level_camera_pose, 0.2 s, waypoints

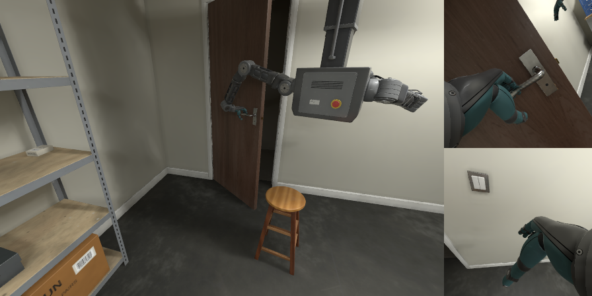R 1013 236 1573, -30 93 22, 64 2 77, 96, tips 15 -12 123, 21 106 124, 4 106 125, -13 107 122. L 191 398 1700, 41 86 30, -72 50 -48, 44, tips 15 -17 125, 21 -76 125, 4 -76 125, -13 -77 122. Base. Camera 1397, 0 38 92, 100 1 0
R753559643470593522564502577096t500500500i500500500m500500500r500500500 L548599675541586530428550452044t500500500i500500500m500500500r500500500 B500500500

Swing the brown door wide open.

R755564643 L546596674541586530429551451045t500501500i500500501
